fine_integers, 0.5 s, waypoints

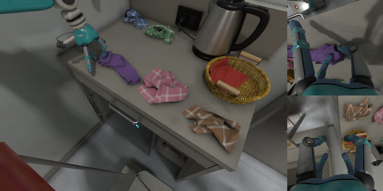R 359 -199 334, 33 8 -94, 82 48 33, 59, tips 0 -36 123, 37 0 123, 0 36 123, -37 0 123. L 428 429 156, 11 -22 -97, -43 87 -24, 22, tips 0 18 123, 92 0 112, 0 -18 123, -92 0 112. Base. Head 31 54. Camera 138 38 514, 50 30 -81, 52 -85 0
35949,-19850,33356,14480,24757,3493,5912,0,-3637,12336,3689,0,12267,0,3615,12294,-3690,0,12267,42822,42893,15552,-6894,29872,-3633,2206,0,1763,12318,9207,0,11215,0,-1783,12312,-9223,0,11202,0,0,0,5481,9509

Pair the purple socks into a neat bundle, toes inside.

35943,-19851,33357,14480,24757,3493,5922,0,-3645,12334,3723,0,12272,0,3648,12299,-3724,0,12272,45718,36327,17392,-6268,29120,-6646,2237,0,1783,12354,9601,0,10823,0,-1809,12320,-9593,0,10829,0,0,2,5477,9507
